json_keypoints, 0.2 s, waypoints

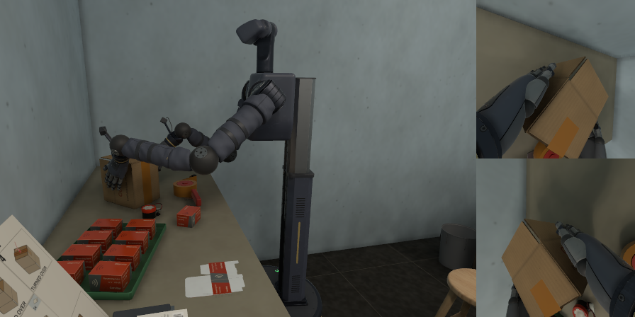R 578 18 968, 73 61 -30, 24 -64 -73, 29, tips 55 104 74, 27 144 97, 4 153 102, -17 145 98, -40 123 85. L 622 91 968, -23 -93 -30, -69 -6 72, 29, tips 56 -104 74, 26 -144 97, 4 -153 102, -17 -145 97, -40 -123 85. Base. Camera 254 1364 1320, -7 -97 -25, -100 7 1
{"right": {"points": [490.5, -55.3, 1004.7, 572.4, 33.9, 986.3, 584.2, 2.0, 950.4], "thumb": [55.1, 103.9, 74.0], "index": [26.7, 143.5, 97.1], "middle": [4.3, 153.2, 102.4], "ring": [-17.4, 144.5, 98.0], "little": [-40.1, 123.0, 85.3]}, "left": {"points": [649.3, 201.8, 1003.9, 604.6, 89.1, 986.1, 638.5, 92.2, 950.3], "thumb": [55.6, -104.0, 74.3], "index": [26.4, -143.6, 97.2], "middle": [4.2, -153.1, 102.1], "ring": [-17.2, -144.6, 97.2], "little": [-39.6, -123.0, 85.3]}, "base": [0.0, 0.0, 0.000]}

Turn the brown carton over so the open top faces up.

{"right": {"points": [517.0, -71.2, 1019.4, 590.8, 23.5, 995.1, 593.7, -2.5, 953.0], "thumb": [55.0, 103.9, 74.2], "index": [26.7, 143.3, 97.4], "ring": [-17.4, 144.6, 97.9], "little": [-40.0, 122.3, 85.4]}, "left": {"points": [675.8, 185.1, 1019.3, 624.4, 76.5, 995.3, 648.9, 85.2, 953.7], "thumb": [55.3, -104.1, 74.5], "index": [26.8, -142.9, 97.5], "ring": [-17.4, -144.4, 97.4]}, "base": [-0.1, 0.0, 0.000]}
